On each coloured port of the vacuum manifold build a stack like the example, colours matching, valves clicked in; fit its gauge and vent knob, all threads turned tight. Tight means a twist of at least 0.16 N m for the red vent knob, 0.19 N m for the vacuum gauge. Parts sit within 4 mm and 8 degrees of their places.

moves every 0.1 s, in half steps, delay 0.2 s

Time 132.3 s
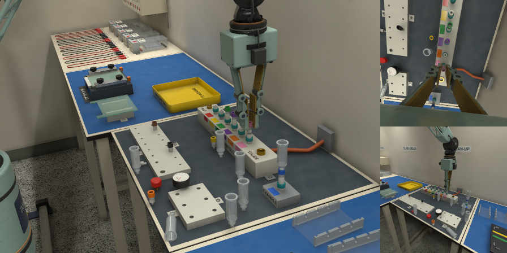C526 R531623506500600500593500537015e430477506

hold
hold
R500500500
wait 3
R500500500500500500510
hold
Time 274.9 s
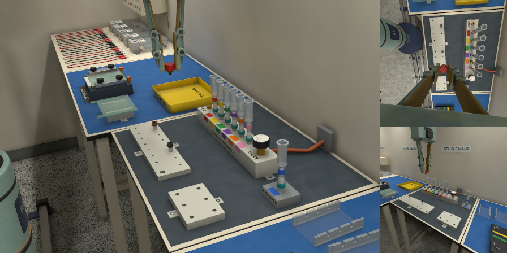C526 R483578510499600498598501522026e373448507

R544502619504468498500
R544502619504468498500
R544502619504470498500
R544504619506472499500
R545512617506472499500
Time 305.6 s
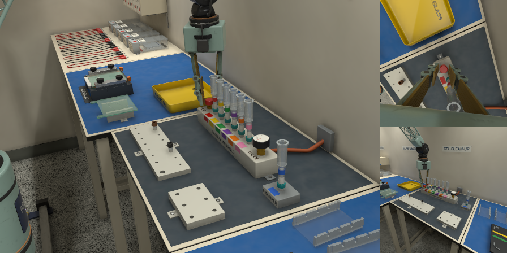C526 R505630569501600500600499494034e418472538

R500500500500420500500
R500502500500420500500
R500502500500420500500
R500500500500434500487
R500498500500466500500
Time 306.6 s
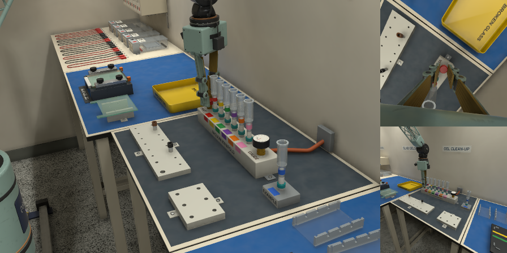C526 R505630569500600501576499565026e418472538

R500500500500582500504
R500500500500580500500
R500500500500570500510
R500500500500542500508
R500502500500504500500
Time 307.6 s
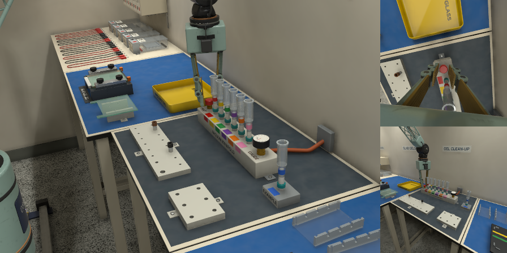C526 R505630569500600501598499518035e418472538

R500500500500420500500
R500500500500424500487
R500500500500452500500
R500500500500488500500
R502500500500532500500
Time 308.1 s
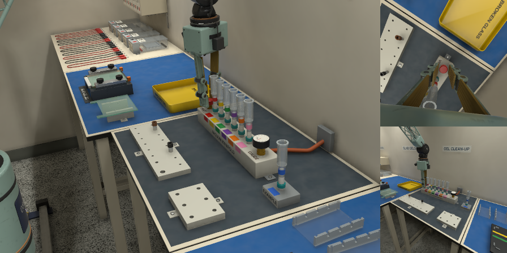C526 R505630569500600501561499579031e418472538

R500500500500566500500
R500500500500580500493
R500500500500580500504
R500500500500580500500
R500500500500580500500
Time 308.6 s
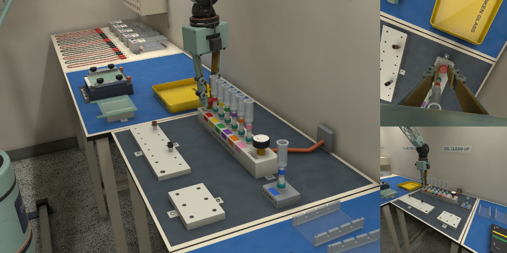C526 R505630569500600501590499544026e418472538

R500500500500578502500
R500500500500552500500
R500500500500520500500
hold
hold
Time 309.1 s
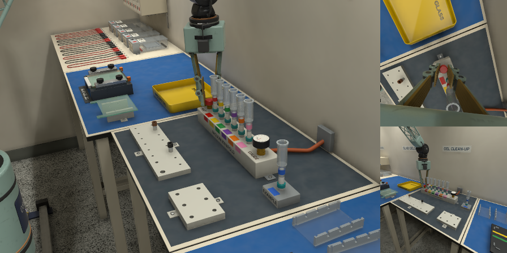C526 R505630569501600501599499484026e418472538

hold
hold
R500500500500500500510
R500500500500496500508
R500500500500468500500
R500500500500436500500
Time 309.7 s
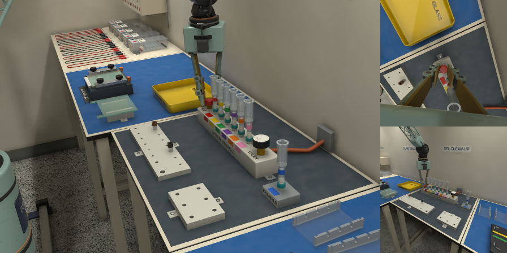C526 R505631569501600501599499484034e418472538

R500500500500422500500
R500500500500420500500
R500500500500420500500
R500500500500420500500
R500500500500422500487
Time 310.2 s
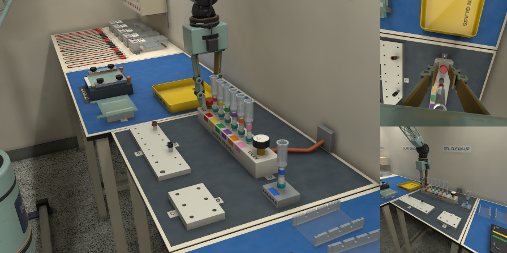C526 R505630569500600501589499545035e418472538

R500500500498448500500
R500500500498480500500
R500500500500522500500
R500500500500560500500
R500500500500578500493
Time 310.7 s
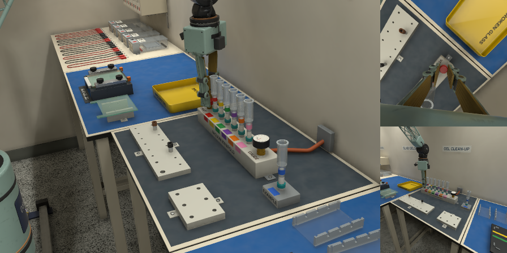C526 R505630569500600501565499576026e418472538

R500500500500582500504
R500500500502580500500
R500500500502580500500
R500500500502580500510
R500500500500560500508
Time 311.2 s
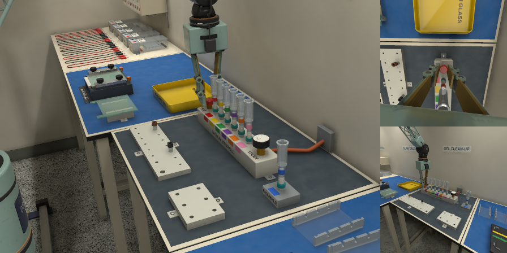C526 R505631569501600501598499518026e418472538

R500498500500528500500
R500500500500486500500
R500500500500446500500
R500500500500424500500
R500500500500418500500
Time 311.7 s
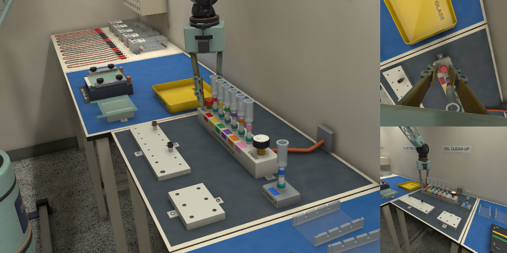C526 R505630569501600501600500494035e418472538

R500500500500418500500
R500500500500420500500
R500500500500420500500
R500500500500434500487
R500500500500466500500
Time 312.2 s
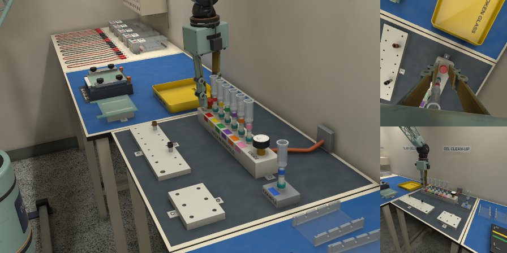C526 R505630569500600501570499571035e418472538

R500500500500506500500
R502500500500548500500
R502500500500572500500
R502500500500580500493
R500500500500582500504
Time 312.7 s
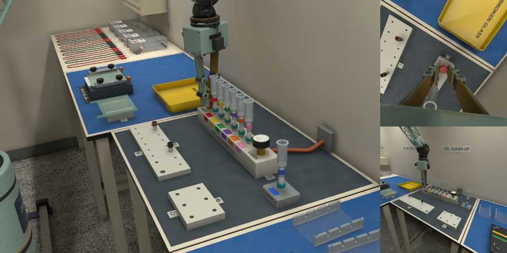C526 R505630569500600501581499559026e418472538

R500500500500582500500
R500500500500580500500
R500500500500570500500
R500500500500538500500
hold
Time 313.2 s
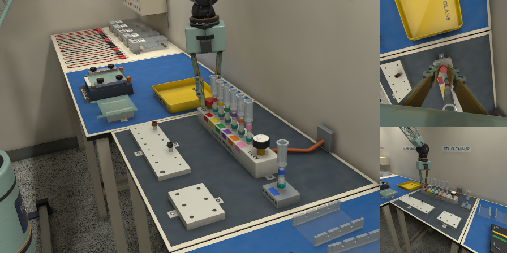C526 R505631569501600501600499494026e418472538

R500500500500502500500
hold
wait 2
R500500500500500500510
R500500500500496500508
R500500500500468500500
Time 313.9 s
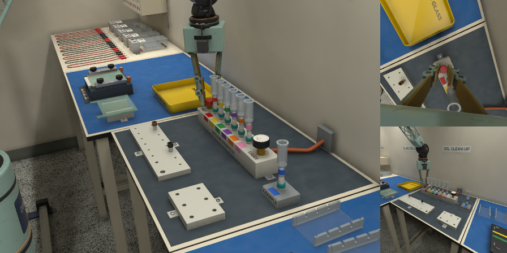C526 R505631569501600501599499483026e418472538

R500500500500438500500
R500500500500424500500
R500502500500420500500
R500502500498420500500
R500500500498422500500
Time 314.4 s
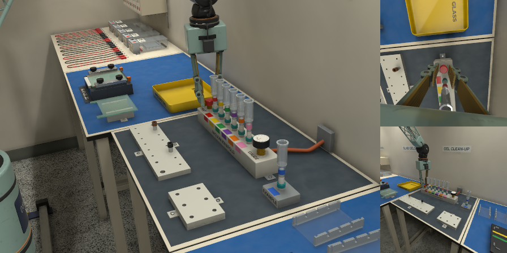C526 R505631569500600501596499529034e418472538

R500498500500430500482
R500500500500456500500
R500500500500490500500
R500500500500530500500
R500500500500558500500
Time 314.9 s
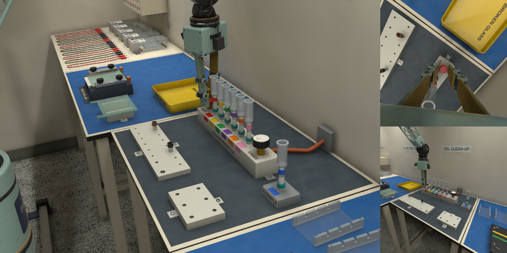C526 R505631569500600501564499577027e418472538

R500500500500568500500
R500500500500568500500
R500500500500562500500
R500500500500556500500
R500500500502550500500
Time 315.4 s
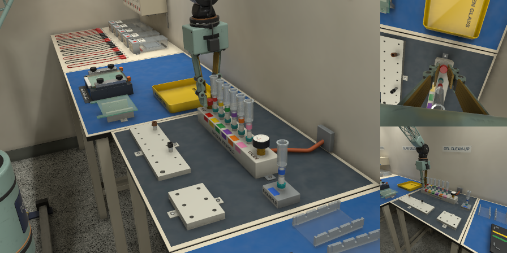C526 R505631569500600500593499538026e418472538

R500500500500540500500
R500500500500522500500
hold
hold
R500500500500500500510
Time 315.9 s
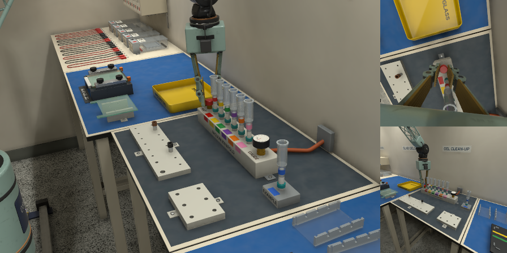C526 R505631569501600500600499498026e418472538

hold
hold
hold
hold
hold
R500500500500474500500
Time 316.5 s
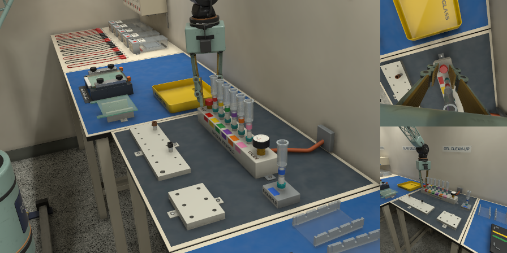C526 R505631569501600500600499498036e418472538

R500500500500446500500
R500500500500434500500
R500500500500436500480
R500500500500460500500
R500500500500490500500
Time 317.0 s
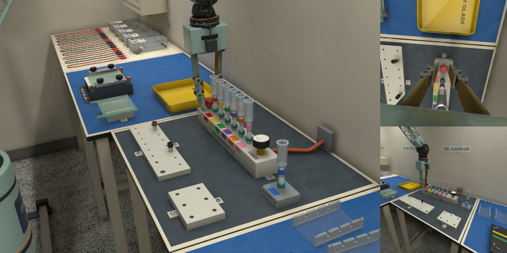C526 R505631569500600501593499537036e418472538

R500500500500526500500
R500500500500552500500
R500500500500556500500
R500500500500546500500
R500500500500526500500
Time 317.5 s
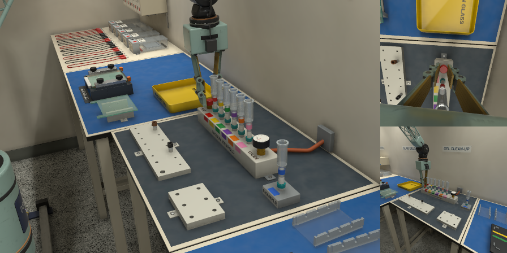C526 R505631569501600500598499520026e418472538

R500500502
hold
hold
R500500500500500500500
hold
hold
hold
R500500500500500500510
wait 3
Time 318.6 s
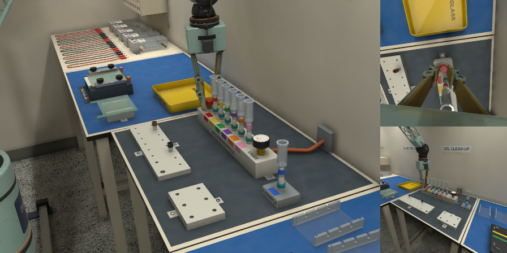C526 R505631569501600500599499511025e418472538

hold
hold
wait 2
R500484502502504500500
R500466502502506500524
R496442500500502500500
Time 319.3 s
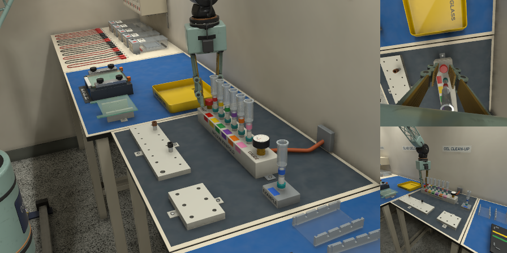C526 R505630569500600500599499511036e417472538

R494426499
R492406497
R488400495
R485400492
R481410492
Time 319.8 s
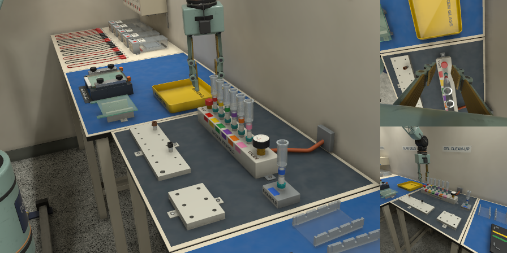C526 R504614569501600501600499509060e409466535

R473434487
R465454484
R467478487
R475494491
R484500494498500504500
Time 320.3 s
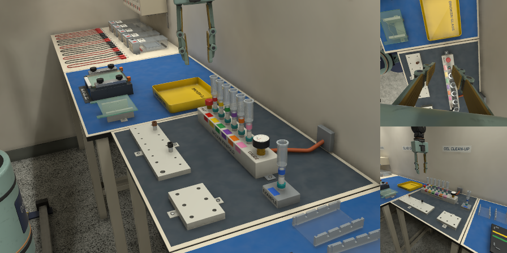C526 R497592566502600501600498509060e393457529

hold
R500500500
hold
hold
hold
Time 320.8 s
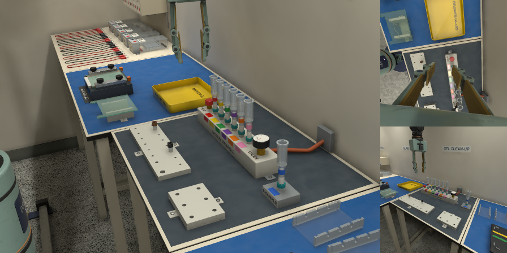C526 R494591565500600500600500509060e393457529

hold
hold
hold
hold
hold
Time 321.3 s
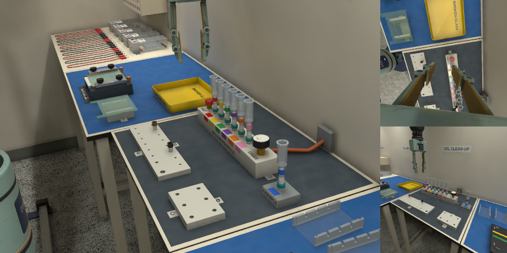C526 R494591565500600500600500509060e393457529

hold
hold
hold
hold
hold
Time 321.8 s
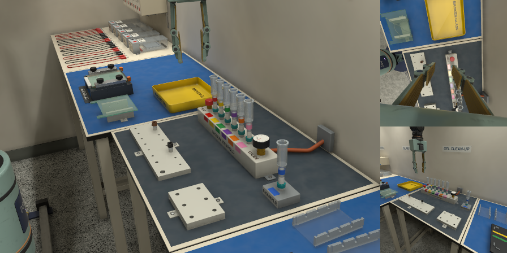C526 R494591565500600500600500509060e393457529

done
